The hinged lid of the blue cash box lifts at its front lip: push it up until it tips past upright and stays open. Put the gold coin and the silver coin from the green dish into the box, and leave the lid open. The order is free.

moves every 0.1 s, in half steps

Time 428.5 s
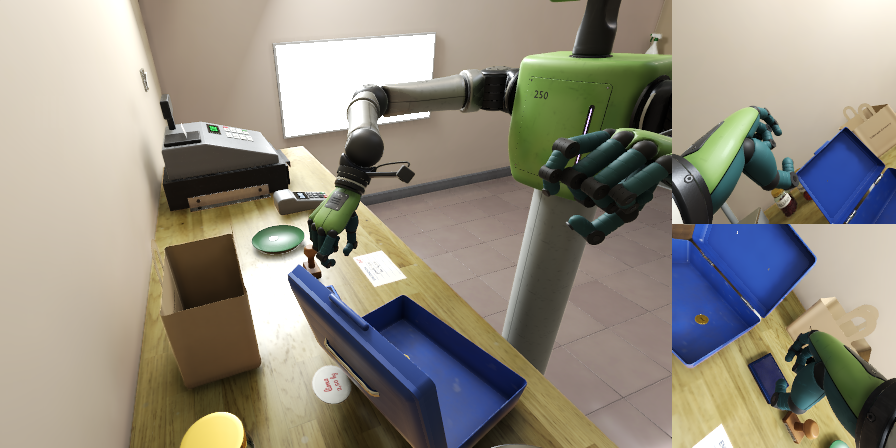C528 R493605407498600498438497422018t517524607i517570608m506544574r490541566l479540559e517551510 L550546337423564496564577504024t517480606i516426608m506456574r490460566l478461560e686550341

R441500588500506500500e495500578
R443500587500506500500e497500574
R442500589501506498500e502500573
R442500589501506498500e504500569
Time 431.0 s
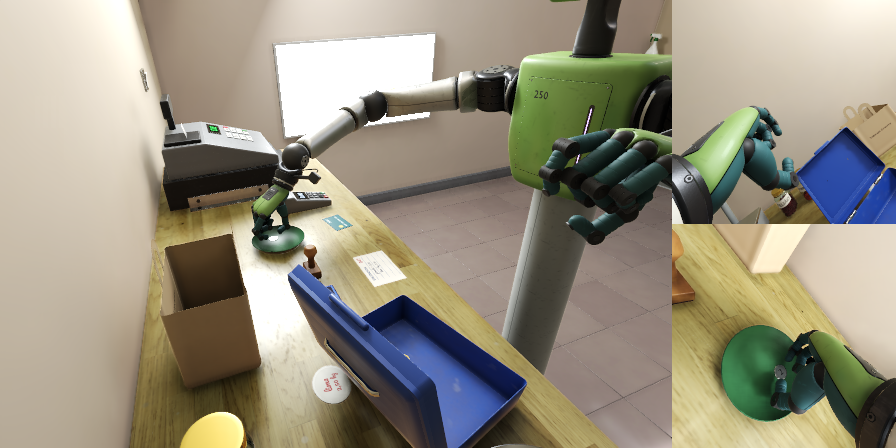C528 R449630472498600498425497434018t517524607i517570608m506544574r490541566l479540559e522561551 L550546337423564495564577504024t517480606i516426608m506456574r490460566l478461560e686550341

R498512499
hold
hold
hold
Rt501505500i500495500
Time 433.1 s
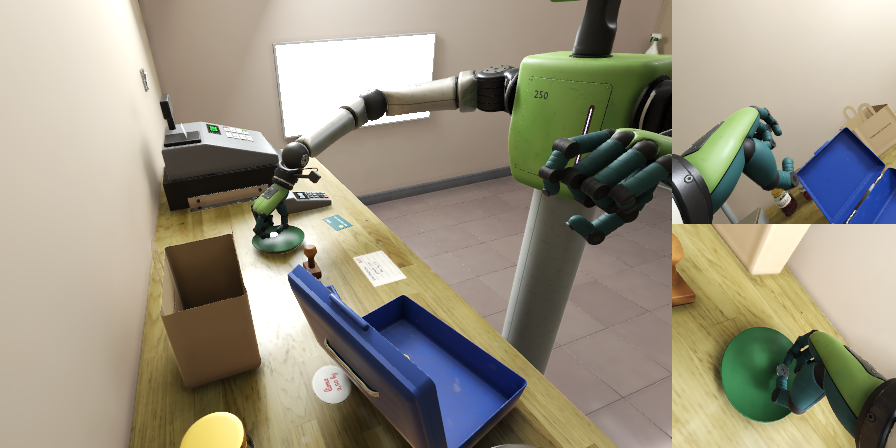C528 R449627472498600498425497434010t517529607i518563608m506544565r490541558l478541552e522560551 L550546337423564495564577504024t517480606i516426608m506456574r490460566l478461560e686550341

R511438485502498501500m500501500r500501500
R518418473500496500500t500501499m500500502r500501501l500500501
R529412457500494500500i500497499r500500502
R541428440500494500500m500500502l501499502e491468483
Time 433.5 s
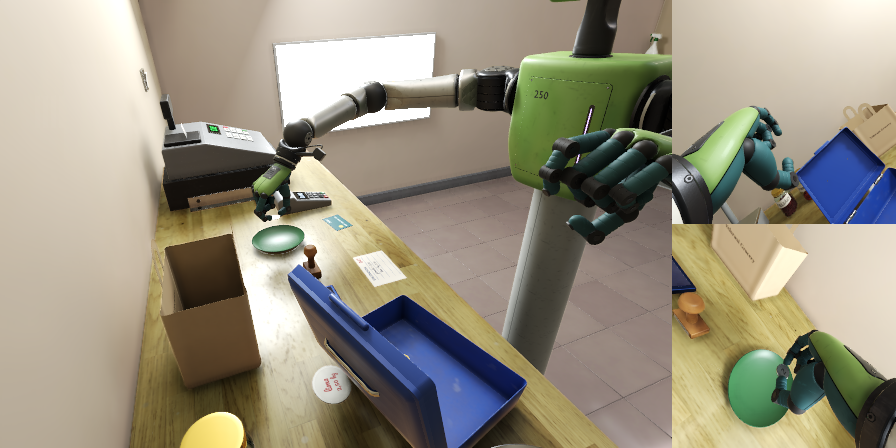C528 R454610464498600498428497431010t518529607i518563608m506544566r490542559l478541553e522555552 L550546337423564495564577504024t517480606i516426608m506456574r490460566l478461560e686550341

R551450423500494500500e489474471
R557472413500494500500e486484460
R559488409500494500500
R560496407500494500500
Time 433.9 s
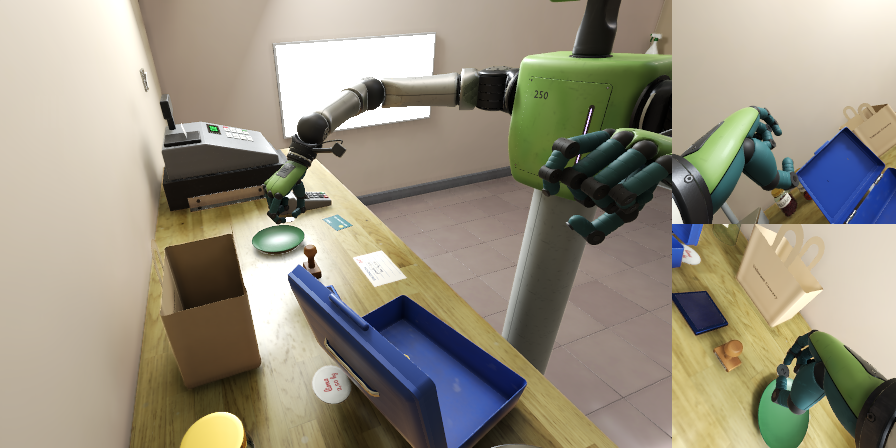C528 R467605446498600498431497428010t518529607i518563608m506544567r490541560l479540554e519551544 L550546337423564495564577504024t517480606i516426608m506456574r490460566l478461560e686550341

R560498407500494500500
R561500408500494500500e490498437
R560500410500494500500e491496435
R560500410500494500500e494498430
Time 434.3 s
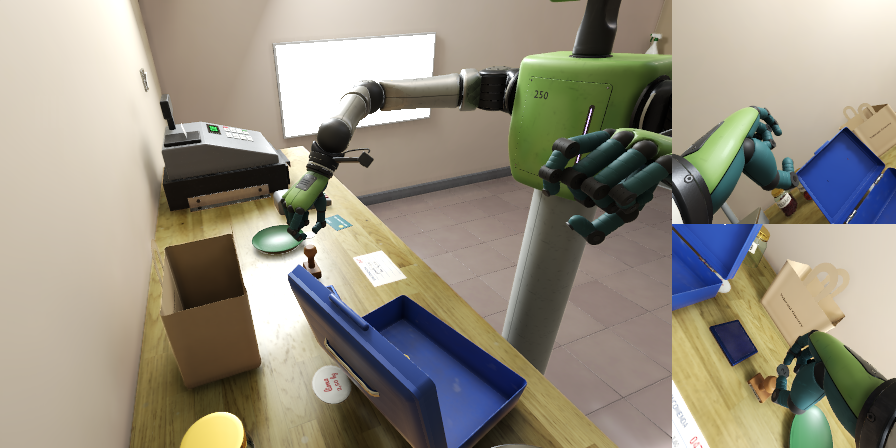C528 R480605426498600498434497425010t518529607i518563608m506544567r490541560l479540554e517551530 L550546337423564495564577504024t517480606i516426608m506456574r490460566l478461560e686550341

R561502408e496500426
R560500407500496500500e501500422
R559500409500494500500e503500421
R560500410498494499500e509502420
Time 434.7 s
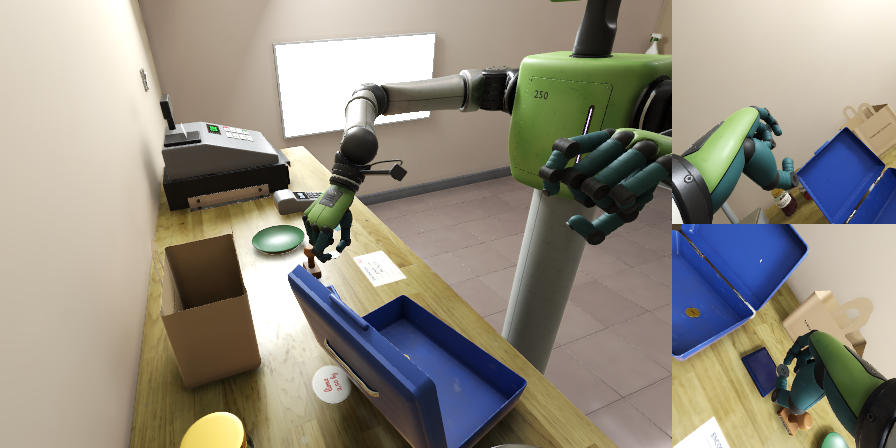C528 R493605406498600498437497422010t518529607i518563608m506544567r490541560l479540554e517551513 L550546337423564495564577504024t517480606i516426608m506456574r490460566l478461560e686550341

R560500410500494500500e513502417
R561500408500494500500e519502414
R560500410500494500500e523502416
R561500408500494500500e529502413
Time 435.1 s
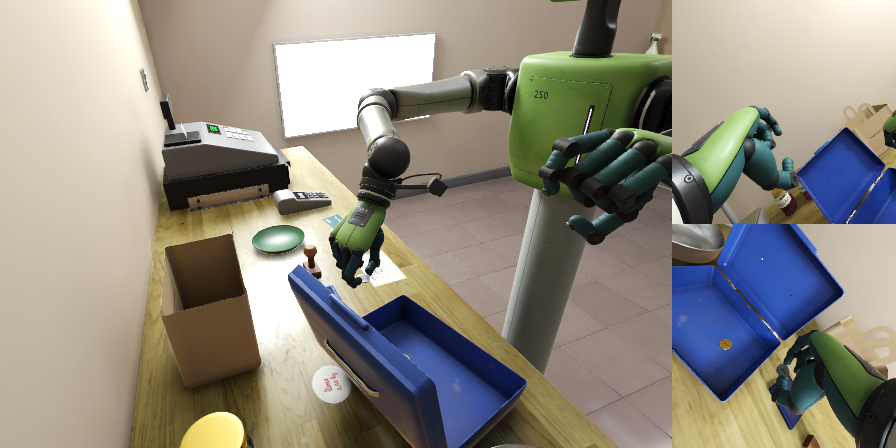C528 R506605386498600499441498420010t518529607i518563608m506544567r490541560l479540554e521551495 L550546337423564495564577504024t517480606i516426608m506456574r490460566l478461560e686550341

R561502408500494500500e533502413
R561506408498494499500e541506413
R554518418499494502500e543512421
R547536430499496502500e544522431
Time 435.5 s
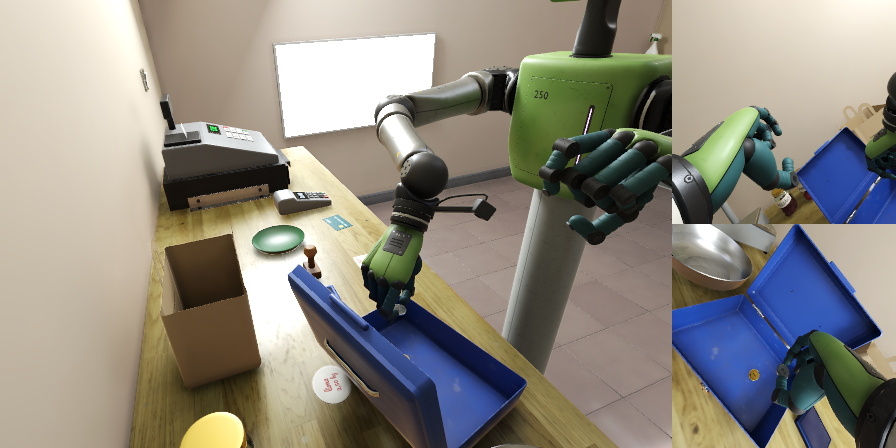C528 R519608367498600498444498417010t518529607i518563608m506544567r490541560l479540554e529552476 L550546337423564495564577504024t517480606i516426608m506456574r490460566l478461560e686550341

R536556445500496500500i501496498e540532447
R524572463498496499500t500502498i501495498m500500499r500501499l500501499
R513576477497496501500i501496498e526558478
R509572489499496502500i501495498e520558489
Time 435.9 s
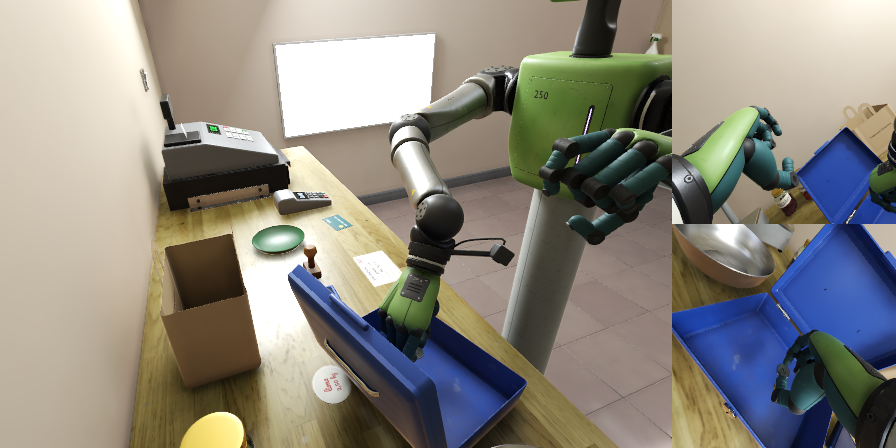C528 R524623360498600498447497416010t518529607i518563608m506544566r490542559l479541553e537562467 L550546337423564495564577504024t517480606i516426608m506456574r490460566l478461560e686550341

R505558496t499501499i500497499
R501542498500498500500
R498524499m500500501r500499501l500499501
R500512500i501496498
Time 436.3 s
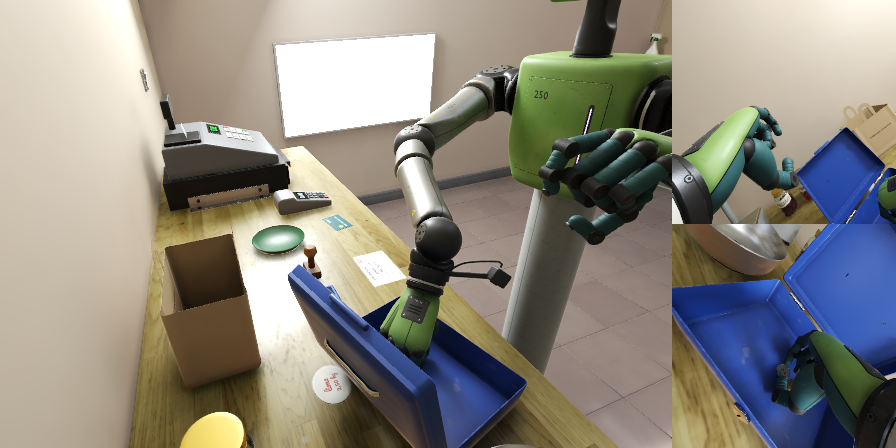C528 R524631360498600498448498415010t517529606i518563608m506544567r490542559l479540554e540568466 L550546337423564495564577504024t517480606i516426608m506456574r490460566l478461560e686550341

hold
hold
Ri500497499
Rt500501500i500499500
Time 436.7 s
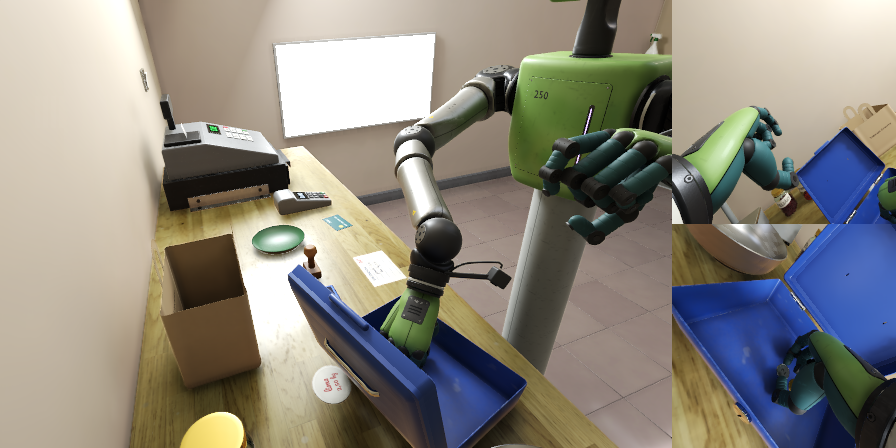C528 R524631360498600498448497415010t517529607i518563608m506544567r490541560l478540554e540569466 L550546337423564495564577504024t517480606i516426608m506456574r490460566l478461560e686550341

Rt500499500i500501500
Rt500498500i500502500
Rt500497500i500503500
Rt499496500i499506500m500499503r500500502l500500502
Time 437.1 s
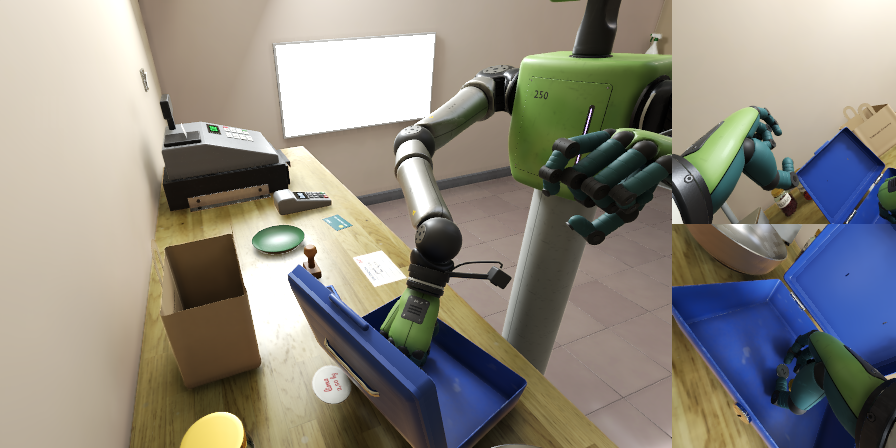C528 R524631360498600498448497415014t517526607i518566608m506544567r490541560l478540554e540568466 L550546337423564495564577504024t517480606i516426608m506456574r490460566l478461560e686550341

Rt500497500m500499505r500498503l501499503
Rt500499500m500500505r500498503
Rm500500504r500499503l500499502
R500498500l500500502
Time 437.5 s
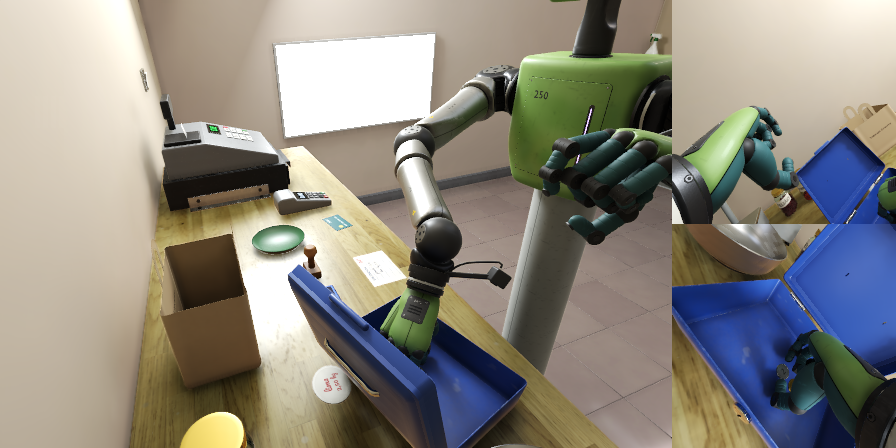C528 R524631360498600498448497415017t517524607i517570608m506543573r490539564l479539558e540568466 L550546337423564495564577504024t517480606i516426608m506456574r490460566l478461560e686550341

R500496500
R500486500r500501501l500500501
R500472500r500501501l500500501
R500448500
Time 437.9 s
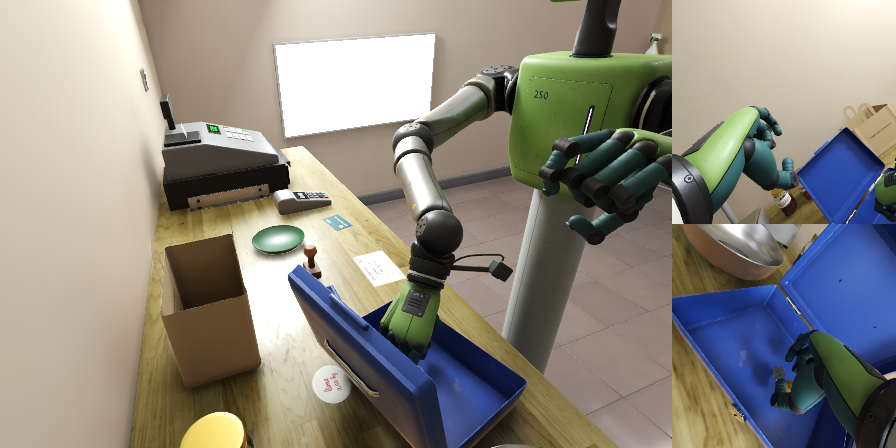C528 R524626360498600498448497415017t517524607i517570608m506543574r490540565l479539559e539567466 L550546337423564495564577504024t517480606i516426608m506456574r490460566l478461560e686550341

R500428500
R501412503e484450507
R505404507e482444511
R511408520e476450521
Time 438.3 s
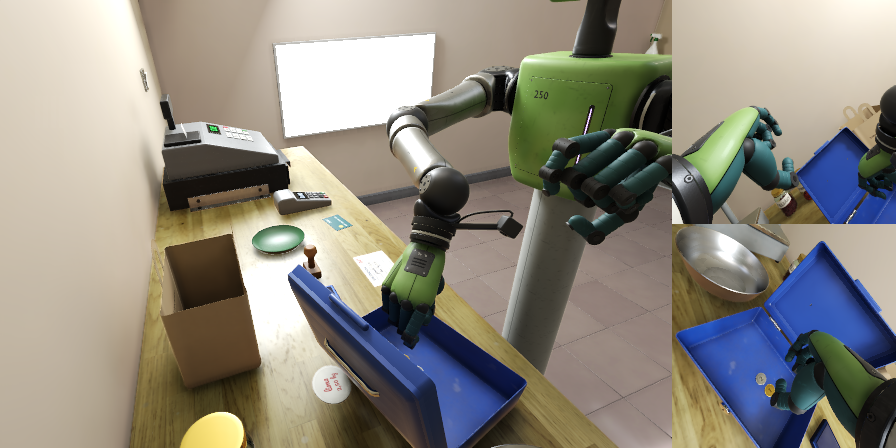C528 R525607361498600498448497415017t517524607i517570608m506543574r490540566l479539560e536557468 L550546337423564495564577504024t517480606i516426608m506456574r490460566l478461560e686550341

R517414535e471454534
R523428548
R526442552
R520462541
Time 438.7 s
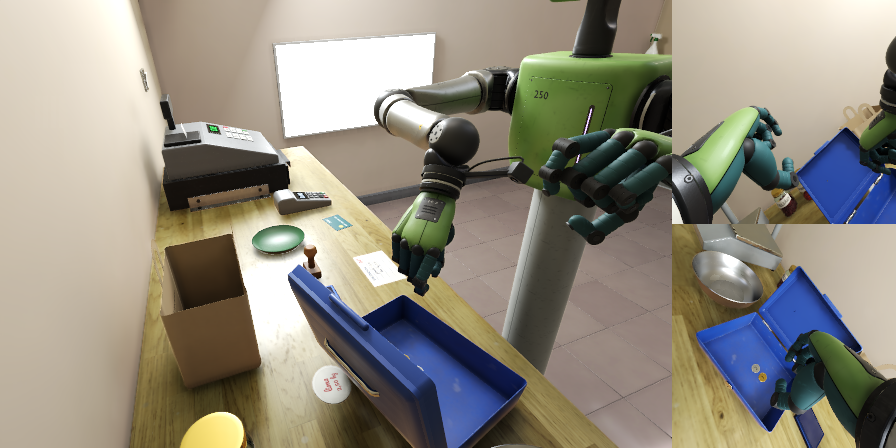C528 R529593371498600498447497415017t517524607i517570608m506543574r490540566l479539560e529549477 L550546337423564496564577504024t517480606i516426608m506456574r490460566l478461560e686550341

R513480526
R507490511
hold
hold
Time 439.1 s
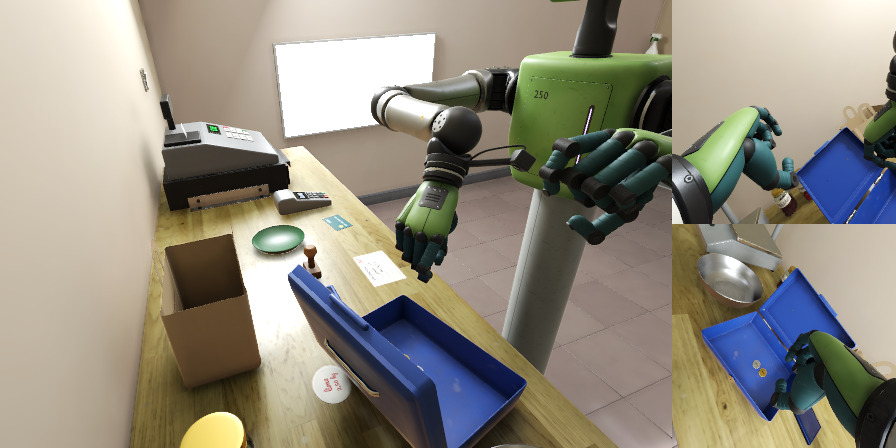C528 R531591373498600498448497415017t517524607i517570608m506543574r490540566l479539560e528548479 L550546337423564495564577504024t517480606i516426608m506456574r490460566l478461560e686550341

hold
R500502500
hold
hold
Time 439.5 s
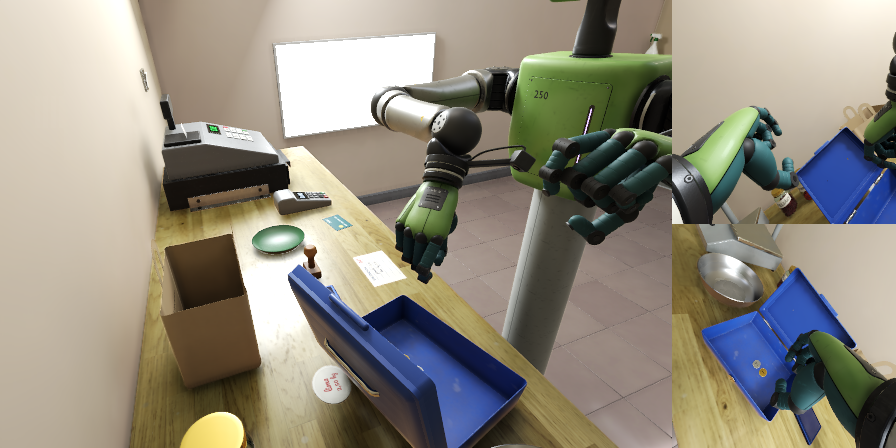C528 R531591373498600498448498415017t517524607i517570608m506543574r490540566l479539560e528548479 L550546337423564495564577504024t517480606i516426608m506456574r490460566l478461560e686550341

hold
hold
hold
hold
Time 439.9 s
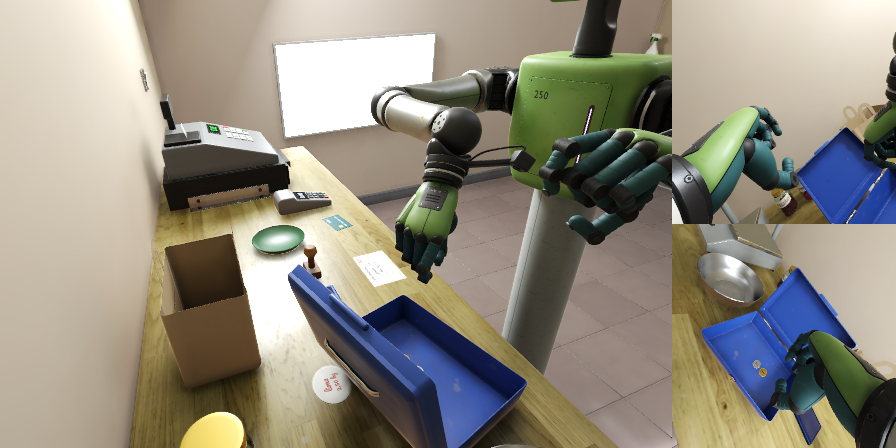C528 R531591373498600498448498415017t517524607i517570608m506543574r490540566l479539560e528548479 L550546337423564495564577504024t517480606i516426608m506456574r490460566l478461560e686550341

done
